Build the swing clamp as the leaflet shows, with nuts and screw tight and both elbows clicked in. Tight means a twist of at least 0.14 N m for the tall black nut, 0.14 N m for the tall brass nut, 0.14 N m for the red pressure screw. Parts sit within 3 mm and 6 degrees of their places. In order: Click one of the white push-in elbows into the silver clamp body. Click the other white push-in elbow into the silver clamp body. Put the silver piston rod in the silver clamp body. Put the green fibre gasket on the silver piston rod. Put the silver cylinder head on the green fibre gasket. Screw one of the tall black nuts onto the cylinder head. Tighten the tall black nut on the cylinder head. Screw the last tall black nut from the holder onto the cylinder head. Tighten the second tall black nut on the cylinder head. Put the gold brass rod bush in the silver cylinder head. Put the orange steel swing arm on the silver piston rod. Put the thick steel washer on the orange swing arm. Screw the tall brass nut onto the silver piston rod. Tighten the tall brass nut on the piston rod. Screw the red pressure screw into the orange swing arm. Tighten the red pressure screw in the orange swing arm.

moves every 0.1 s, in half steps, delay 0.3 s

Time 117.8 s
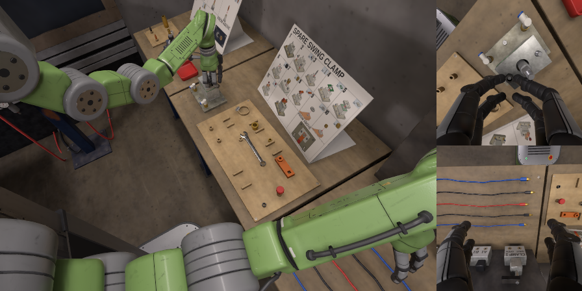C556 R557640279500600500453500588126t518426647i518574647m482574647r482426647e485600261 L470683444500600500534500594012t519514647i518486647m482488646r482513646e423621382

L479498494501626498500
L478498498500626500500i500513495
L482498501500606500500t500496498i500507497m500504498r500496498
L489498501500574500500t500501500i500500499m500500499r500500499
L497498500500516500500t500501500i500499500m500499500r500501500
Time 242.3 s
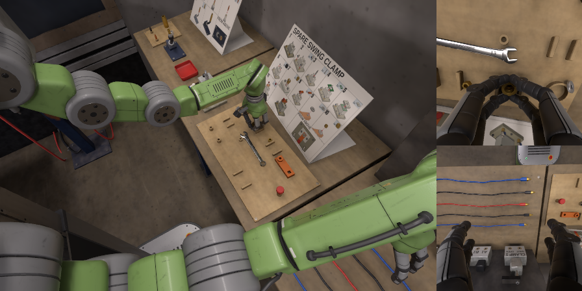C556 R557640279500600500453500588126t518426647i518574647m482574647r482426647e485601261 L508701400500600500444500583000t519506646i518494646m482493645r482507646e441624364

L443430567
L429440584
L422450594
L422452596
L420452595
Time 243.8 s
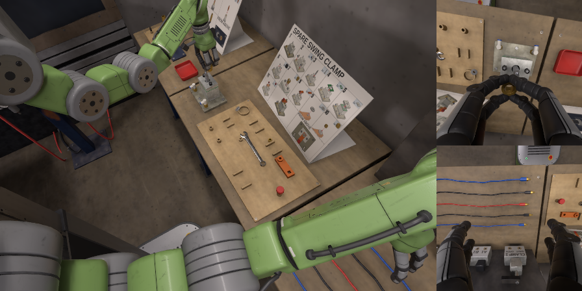C556 R557640279500600500453500588126t518426647i518574647m482574647r482426647e485601261 L466665452500600499444501583000t519506646i518494646m482494645r482507646e423614388

hold
hold
hold
hold
hold
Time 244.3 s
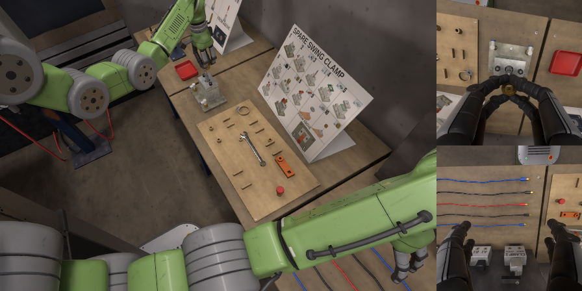C556 R557640279500600500453500588126t518426647i518574647m482574647r482426647e485601261 L464666454500600500444500583000t519506646i518494646m482494645r482507646e423613389

hold
L498498496
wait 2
L490500490
L484506485
L485512486
L492516494
L497512498
hold
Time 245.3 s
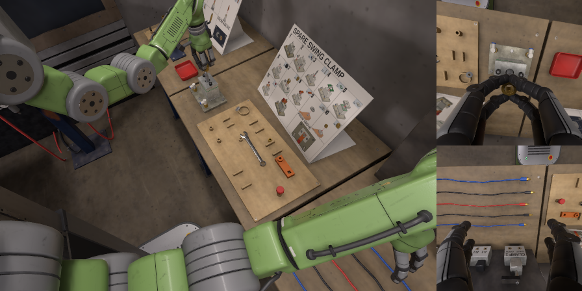C556 R557640279500600500453500588126t518426647i518574647m482574647r482426647e485601261 L462667452500600500444500583000t519506646i518494646m482494645r482507646e422615387

hold
hold
L498508496
L498518496
L498520496
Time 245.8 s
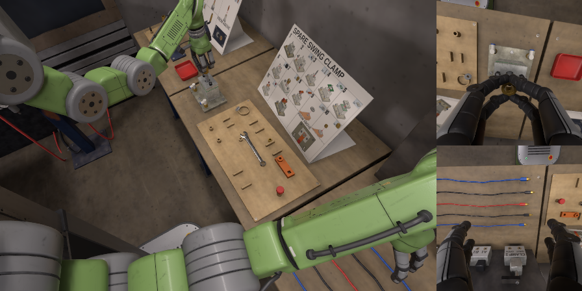C556 R557640279500600500453500588126t518426647i518574647m482574647r482426647e485601261 L462669452500600500444500583000t519506646i518494646m482494645r482507646e421616387

L498514499
L498512499
L498510499
hold
hold
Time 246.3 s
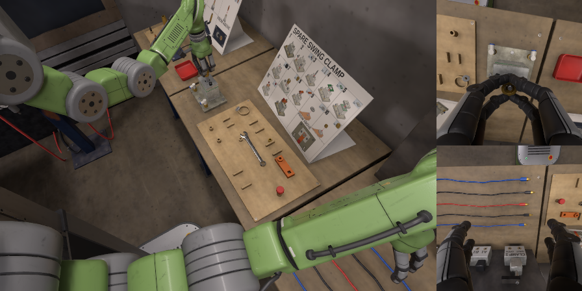C556 R557640279500600500453500588126t518426647i518574647m482574647r482426647e485601261 L462673452500600500444500583000t519506646i518494646m482494645r482507646e421618387

hold
hold
hold
L498500496
L500500497
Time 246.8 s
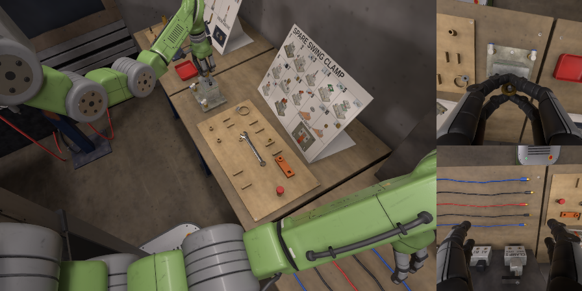C556 R557640279500600500453500588126t518426647i518574647m482574647r482426647e485601261 L462674452500600500444500583000t519506646i518494646m482494645r482507646e421618387

hold
hold
L498500499
L497500500
L496500499
L494500498
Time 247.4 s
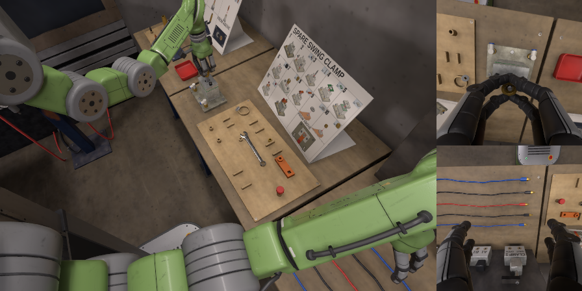C556 R557640279500600500453500588126t518426647i518574647m482574647r482426647e485601261 L462674452500600500444500583000t519506646i518494646m482494645r482507646e421618387

L495500496
L497502495
hold
L498500496
L501498496
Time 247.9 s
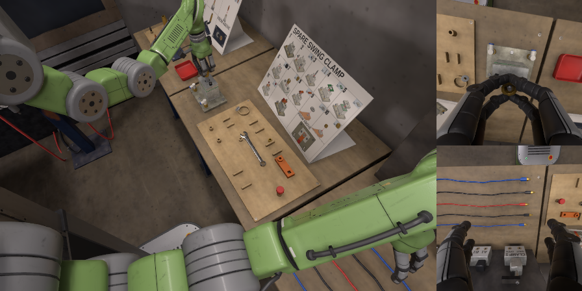C556 R557640279500600500453500588126t518426647i518574647m482574647r482426647e485601261 L462674452500600500444500583000t519506646i518494646m482494645r482507646e421618387

hold
L501496498
hold
L500496500
hold
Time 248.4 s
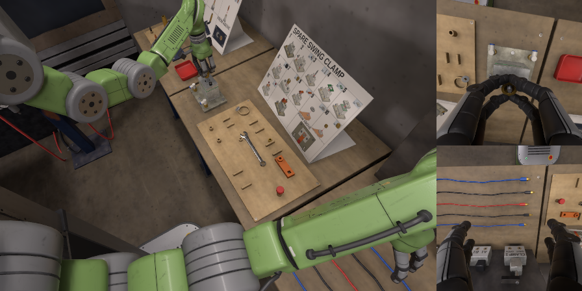C556 R557640279500600500453500588126t518426647i518574647m482574647r482426647e485601261 L462674452500600500444500583000t519506646i518494646m482494645r482507646e421618386

L497498498
L497500498
L497502498
hold
hold
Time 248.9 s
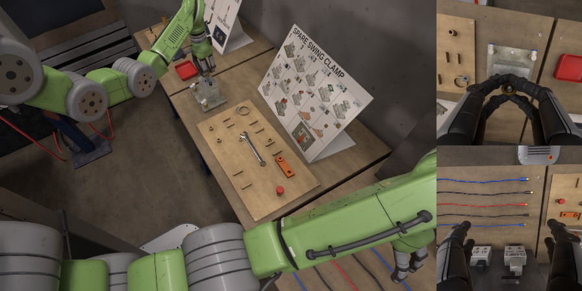C556 R557640279500600500453500588126t518426647i518574647m482574647r482426647e485601261 L462674452500600500444500583000t519506646i518494646m482494645r482507646e421618386

L498498499
hold
hold
hold
L498514499
L498528499
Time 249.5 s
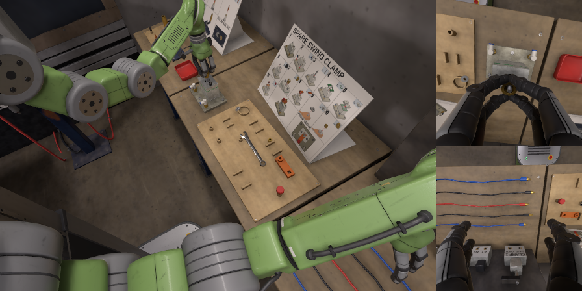C556 R557640279500600500453500588126t518426647i518574647m482574647r482426647e485601261 L462675452500600500444500583000t519506646i518494646m482494645r482507646e421618386

L498528499
L498518499
L498512499
L498510499
hold
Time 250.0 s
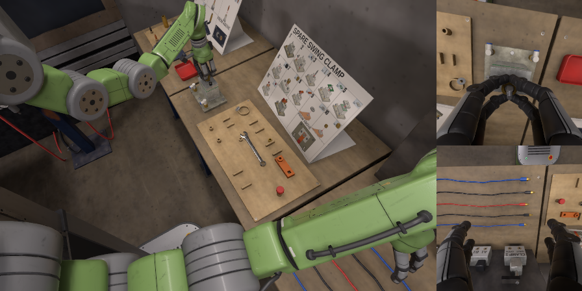C556 R557640279500600500453500588126t518426647i518574647m482574647r482426647e485601261 L462680452500600500444500583000t519506646i518494646m482494645r482507646e421619386

hold
L498506499
hold
Li500514494
hold
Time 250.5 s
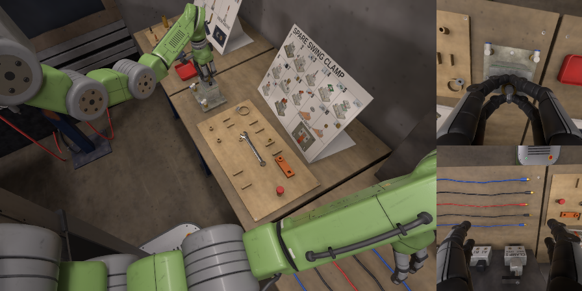C556 R557640279500600500453500588126t518426647i518574647m482574647r482426647e485601261 L462681452500600500444500583000t519506646i518494646m482494645r482507646e421619387

hold
L498502499
hold
L500502497
L501500498
hold
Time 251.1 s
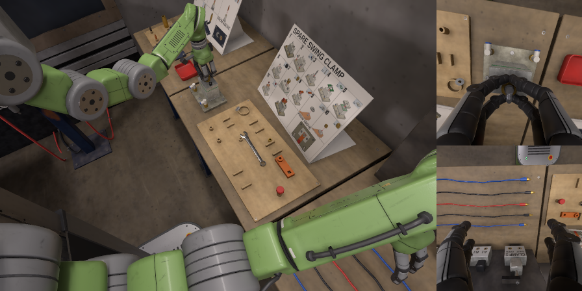C556 R557640279500600500453500588126t518426647i518574647m482574647r482426647e485601261 L462681452500600500444500583000t519506646i518494646m482494645r482506646e421619387

L499502502
L496502499
hold
L494502498
L494502498
L495502496
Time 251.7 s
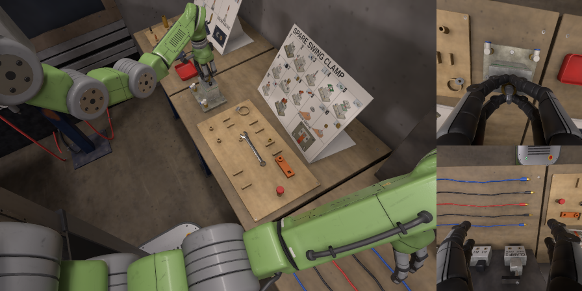C556 R557640279500600500453500588126t518426647i518574647m482574647r482426647e485601261 L462680453500600500444500583000t519506646i518494646m482494645r482507646e421619387

L497502495
hold
L499500494
L501500496
hold
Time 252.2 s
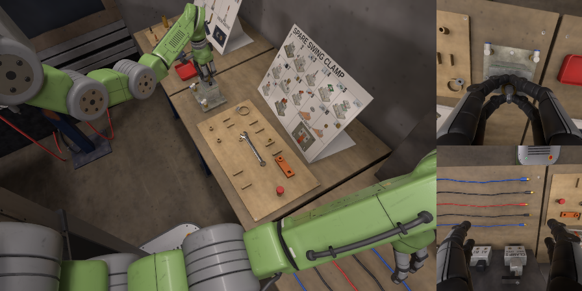C556 R557640279500600500453500588126t518426647i518574647m482574647r482426647e485601261 L462681452500600500444500583000t519506646i518494647m482494645r482507646e421620386

L501502498
L500502500
hold
L497502498
L497504498
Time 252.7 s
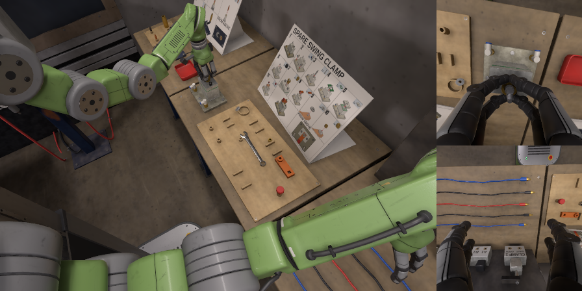C556 R557640279500600500453500588126t518426647i518574647m482574647r482426647e485601261 L462681452500600500444500583000t519506646i518494647m482494645r482507646e421619387

hold
hold
L498506499
hold
L497504498
hold
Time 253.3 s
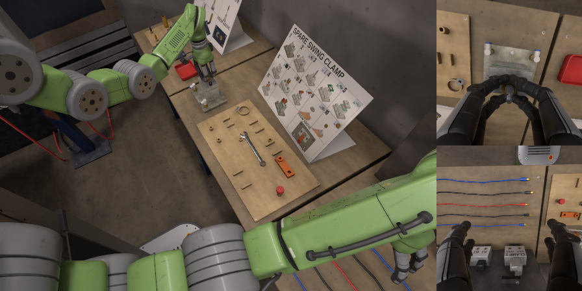C556 R557640279500600500453500588126t518426647i518574647m482574647r482426647e485601261 L462681452500600500444500583000t519506646i518494647m482494645r482507646e421619386

hold
L498502499
hold
L500500497
L501500498
hold
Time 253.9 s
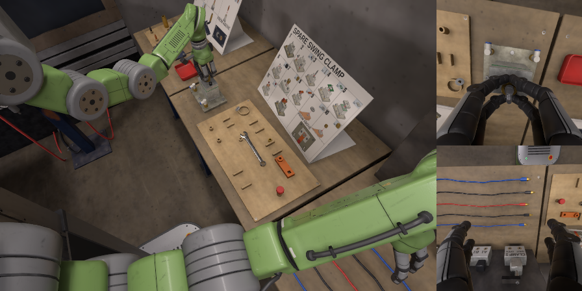C556 R557640279500600500453500588126t518426647i518574647m482574647r482426647e485601261 L462681452500600500444500583000t519506646i518494647m482494645r482506646e421619387

L499502502
hold
L494502501
hold
L494502498
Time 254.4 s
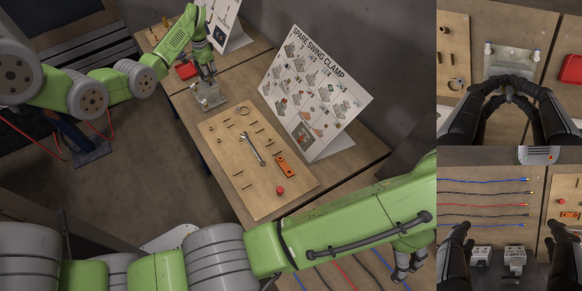C556 R557640279500600500453500588126t518426647i518574647m482574647r482426647e485601261 L462681453500600500444500583000t519506646i518494647m482494645r482506646e421619387

hold
L494502498
L494502495
hold
L497500495
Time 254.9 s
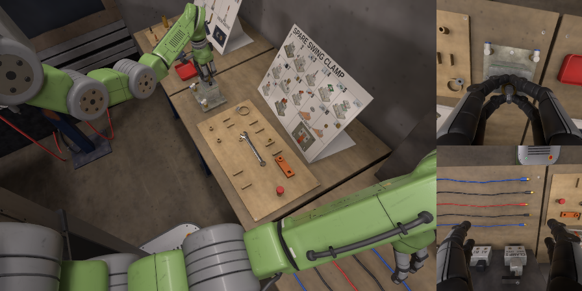C556 R557640279500600500453500588126t518426647i518574647m482574647r482426647e485601261 L462681453500600500444500583000t519506646i518494647m482494645r482506646e421619387

L499500494
L501500496
L502498497
hold
L501496498
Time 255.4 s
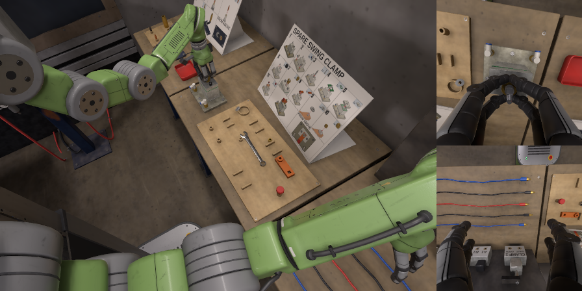C556 R557640279500600500453500588126t518426647i518574647m482574647r482426647e485601261 L461681452500600500444500583000t519506646i518494647m482494645r482507646e420620386

L502496501
hold
L499498502
L497498500
L497500500
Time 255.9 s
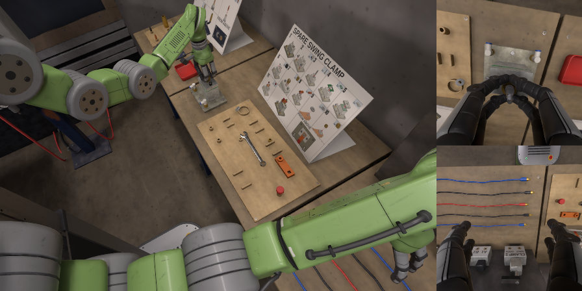C556 R557640279500600500453500588126t518426647i518574647m482574647r482426647e485601261 L462681452500600500444500583000t519506646i518494647m482494645r482507646e421620386

L498502499
hold
hold
hold
L498504499
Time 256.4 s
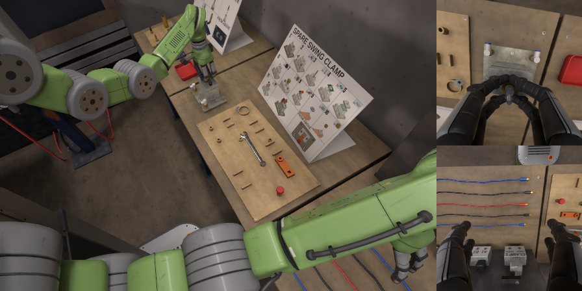C556 R557640279500600500453500588126t518426647i518574647m482574647r482426647e485601261 L462681452500600500444500583000t519506646i518494647m482494645r482507646e421619387

L498510499
L498510499
L498504499
L498502499
hold
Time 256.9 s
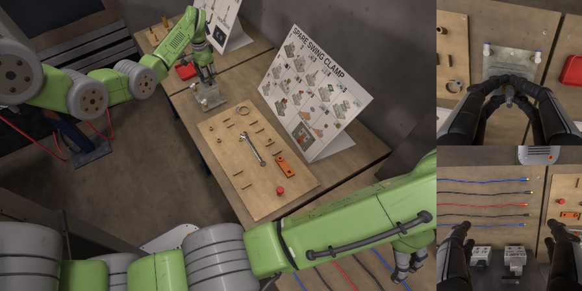C556 R557640279500600500453500588126t518426647i518574647m482574647r482426647e485601261 L462683452500600500444500583000t519506646i518494646m482494645r482507646e421620387

hold
L498498499
hold
hold
hold
hold
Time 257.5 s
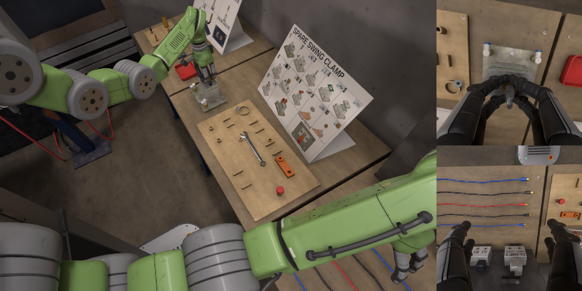C556 R557640279500600500453500588126t518426647i518574647m482574647r482426647e485601261 L462683452500600500444500583000t519506646i518494646m482494645r482507646e421620387

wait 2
Lt499493496
Li500512494m500510496r500489495
Lt500499498i500505496m500503498r500495497
Lt500508500i500493499m500493500r500506500
Lt500513501i500486501m500487501r500512501
Lt499513502i500486502m500486502r500513501
Li500489501m500489502
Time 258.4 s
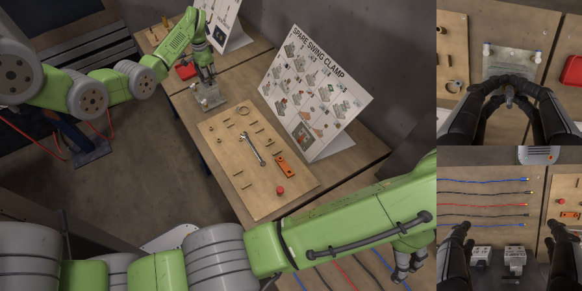C556 R557640279500600500453500588126t518426647i518574647m482574647r482426647e485601261 L462683452500600500444500583000t519506645i518494646m482494645r482507646e421620386

Lt500502500i500494500m500496500r500504500
Lr500501500
Lt500499500i500501500m500501500r500499500
Li500502500
Li500503500
